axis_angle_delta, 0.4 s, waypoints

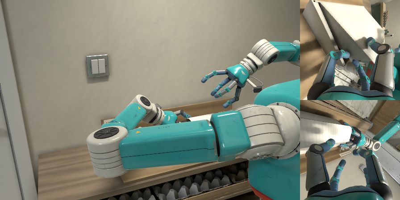R 369 82 1110, 30 70 -64, 39 52 76, 105, tips 0 -53 123, 18 0 123, 0 65 123, -25 0 125. L 416 179 971, -10 -82 -56, 41 -55 73, 117, tips 0 58 124, 10 0 121, 0 -73 123, -17 0 122. Camera -304 722 1387, 83 -46 -31, -49 -87 -3

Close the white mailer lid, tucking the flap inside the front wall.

right position: 0.0 1.7 -4.1; rotation: -0.55 -0.84 -0.06 1.6; gripper: 10.5; thumb: 0.0 -0.1 0.0; index: 0.0 0.0 0.0; middle: 0.0 0.1 0.0; ring: 0.0 0.0 0.0
left position: 0.0 0.0 0.0; rotation: 0.43 0.86 0.29 0.2; gripper: 9.9; thumb: 0.0 -1.1 0.1; index: 0.8 0.0 0.1; middle: 0.0 0.0 0.0; ring: 0.3 0.0 -0.1
